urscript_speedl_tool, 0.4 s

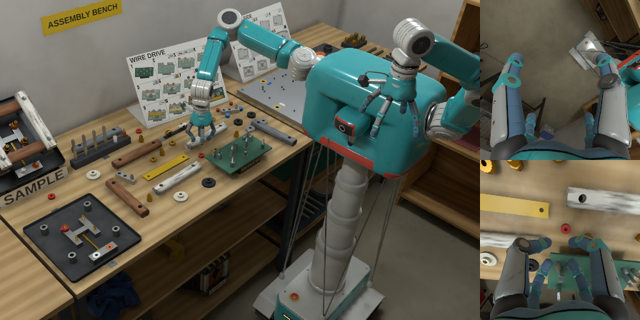R -78 1139 1577, 0 100 0, 99 0 16, 39, tips 0 -26 123, 26 0 123, 0 27 123, -27 0 123. L 401 663 1027, -1 100 -1, -75 0 66, 126, tips 0 73 123, 73 0 123, 0 -73 123, -73 0 123. Base. Camera 1240, 4 62 79, 100 -6 0

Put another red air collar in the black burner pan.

speedl(in_tool([-0.005, -0.005, 0.001, 0.00, 0.00, 0.00]), a=5) # right
rq_move(175) # right
set_thumb([0.000, 0.000, 0.000]) # right
set_index([0.000, 0.000, 0.000]) # right
set_middle([0.000, 0.000, 0.000]) # right
set_ring([0.000, 0.000, 0.000]) # right
speedl(in_tool([0.006, -0.001, 0.002, 0.00, 0.00, 0.00]), a=5) # left
rq_move(0) # left
set_thumb([0.000, 0.000, 0.000]) # left
set_index([0.000, 0.000, 0.000]) # left
set_middle([0.000, 0.000, 0.000]) # left
set_ring([0.000, 0.000, 0.000]) # left
set_base([-0.014, 0.001, -0.051])
